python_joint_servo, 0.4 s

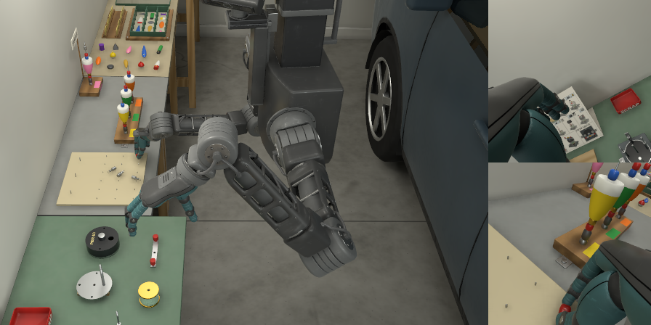R joints -7 12 -10 113 -26 -89 91, 461 -318 28, 26 6 -96, 24 -97 0, 2, tips 15 34 124, 16 58 126, 7 44 70, -10 41 62. L joints -13 86 63 104 90 -104 10, 382 529 552, 0 0 -100, -100 0 0, 96, tips 15 12 123, 21 -106 124, 4 -106 125, -13 -107 122. Torso joints 452. Base. Camera 375 1339 1389, -14 -75 -65, -99 15 4
right.servo_j([-0.122, 0.209, -0.169, 1.978, -0.458, -1.547, 1.588])
right.gripper.move(0.002)
right.move_thumb(0.015, 0.034, 0.124)
right.move_index(0.016, 0.058, 0.126)
right.move_middle(0.007, 0.044, 0.070)
right.move_ring(-0.010, 0.041, 0.062)
left.servo_j([-0.222, 1.495, 1.100, 1.811, 1.578, -1.807, 0.176])
left.gripper.move(0.096)
left.move_thumb(0.015, 0.012, 0.123)
left.move_index(0.021, -0.106, 0.124)
left.move_middle(0.004, -0.106, 0.125)
left.move_ring(-0.013, -0.107, 0.122)
torso.move(0.452)
base.move(0.000, 0.000, 0.000)

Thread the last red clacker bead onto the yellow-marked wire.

right.servo_j([-0.192, 0.242, -0.115, 2.092, -0.408, -1.436, 1.642])
right.gripper.move(0.000)
right.move_thumb(0.016, 0.040, 0.123)
right.move_index(0.017, 0.053, 0.124)
right.move_middle(0.007, 0.044, 0.065)
right.move_ring(-0.010, 0.042, 0.058)
left.servo_j([-0.222, 1.494, 1.100, 1.812, 1.577, -1.807, 0.176])
